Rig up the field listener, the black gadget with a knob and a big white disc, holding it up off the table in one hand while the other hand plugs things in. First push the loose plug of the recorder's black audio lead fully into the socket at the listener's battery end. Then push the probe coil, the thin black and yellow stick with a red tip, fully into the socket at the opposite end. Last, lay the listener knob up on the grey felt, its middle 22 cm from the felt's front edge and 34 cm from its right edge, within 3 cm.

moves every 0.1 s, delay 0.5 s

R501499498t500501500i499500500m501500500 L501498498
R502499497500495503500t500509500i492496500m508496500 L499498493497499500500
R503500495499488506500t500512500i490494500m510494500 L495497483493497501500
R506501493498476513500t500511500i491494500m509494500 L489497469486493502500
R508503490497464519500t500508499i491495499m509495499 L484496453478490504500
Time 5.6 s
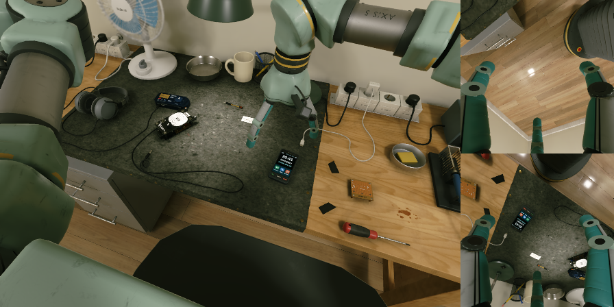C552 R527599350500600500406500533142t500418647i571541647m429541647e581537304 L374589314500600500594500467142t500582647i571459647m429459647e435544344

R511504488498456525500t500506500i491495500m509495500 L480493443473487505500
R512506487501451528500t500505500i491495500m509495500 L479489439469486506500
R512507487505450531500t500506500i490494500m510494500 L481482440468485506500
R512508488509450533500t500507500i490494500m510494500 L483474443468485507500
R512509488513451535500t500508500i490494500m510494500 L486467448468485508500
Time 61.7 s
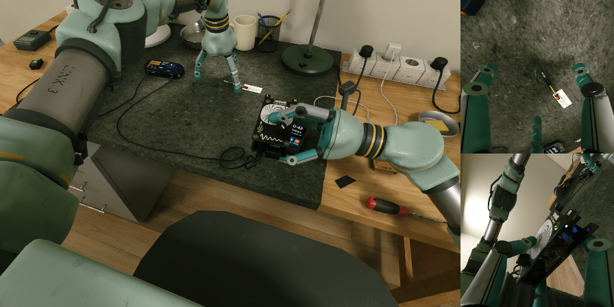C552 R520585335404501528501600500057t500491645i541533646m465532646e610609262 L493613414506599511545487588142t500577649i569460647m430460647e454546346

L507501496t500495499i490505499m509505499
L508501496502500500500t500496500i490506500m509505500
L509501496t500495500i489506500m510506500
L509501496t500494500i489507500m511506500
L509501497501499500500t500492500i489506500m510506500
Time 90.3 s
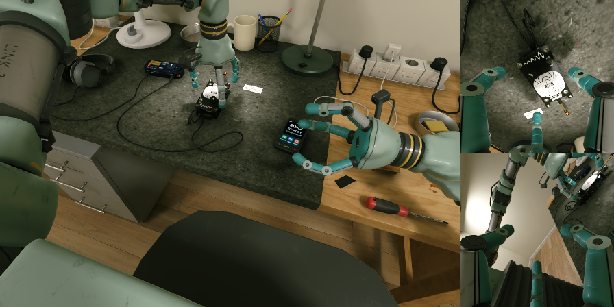C552 R534580327404500529500600500086t500449647i544526647m456525647e616602249 L490601385500600500405500530111t500564647i555468647m445468647e436527340

hold
L500498492
L500499496
hold
hold
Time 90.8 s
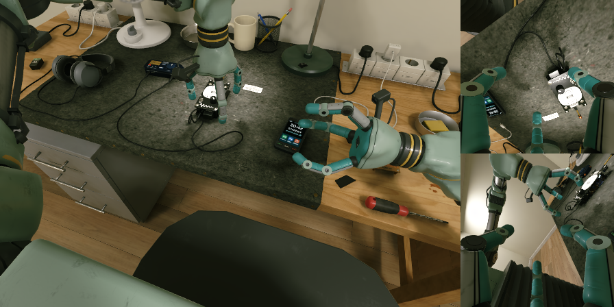C552 R534586331404500529500600500086t500449647i544526647m456525647e617608252 L491601368500600501405500530111t500564647i555468647m445468647e427525340

hold
hold
hold
hold
hold
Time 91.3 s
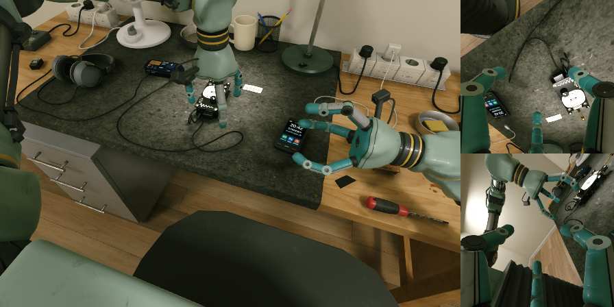C552 R534586331404500529500600500086t500449647i544526647m456525647e617608252 L491600366500600500405500530111t500564647i555468647m445468647e427525340

hold
hold
hold
hold
hold
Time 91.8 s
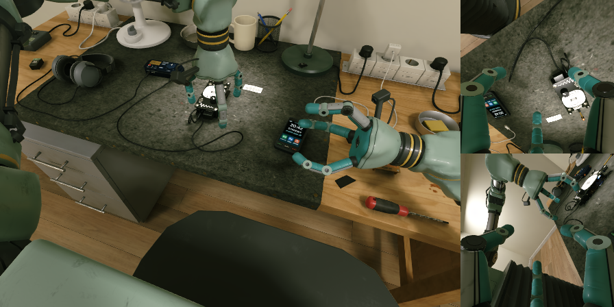C552 R534586331404501529500600500086t500449647i544526647m456525647e617608252 L491600366500600500405500530111t500564647i555468647m445468647e427525340

done
